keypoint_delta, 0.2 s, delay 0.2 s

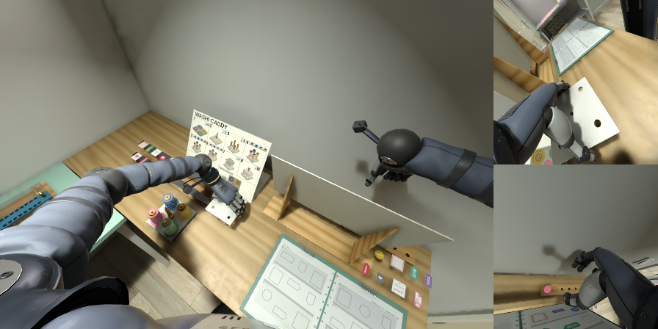R 396 475 344, 0 100 0, 89 0 46, 53, tips 15 12 124, 24 81 126, 6 80 126, -10 40 66, -21 39 60. L -86 732 383, 0 100 0, -82 0 57, 96, tips 17 22 117, 21 -120 115, 4 -115 120, -13 -118 114, -28 -109 99. Base. Head 12 50. Camera 797, 0 77 64, 100 0 0

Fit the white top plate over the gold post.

R500500499496500499504499503t499500500i500500500m500500500r500500500l500500500 L465441496500500500500499500t497496502i500504502m500506501r500503501l500500500
